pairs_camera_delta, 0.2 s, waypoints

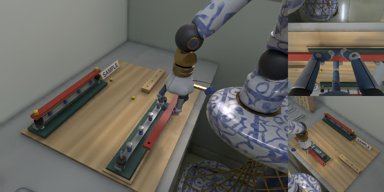R 102 48 691, -6 79 61, -83 30 -48, 13, tips 0 -4 146, 5 4 146, -28 16 146. Base. Camera 564, 6 -79 -61

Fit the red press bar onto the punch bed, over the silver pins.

position x=-63 y=-10 z=-33 rotation rx=-0.2 ry=-0.3 rz=-0.4 grip=+17 thumb thumb_x=+0 thumb_y=+29 thumb_z=-23 index index_x=-33 index_y=-20 index_z=-35 middle middle_x=+38 middle_y=-22 middle_z=-24 | base forward=+0 left=+0 turn_left=+0.0
